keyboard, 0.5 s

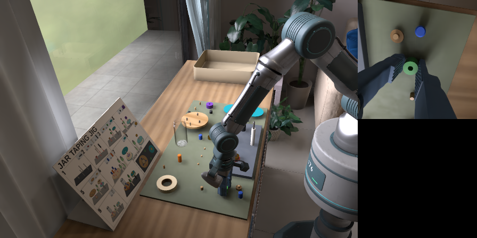R 94 831 729, 0 100 0, -47 0 -88, 25. Base. Camera 856, -4 57 82, 100 8 0

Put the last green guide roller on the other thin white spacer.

> r11 w1 x10
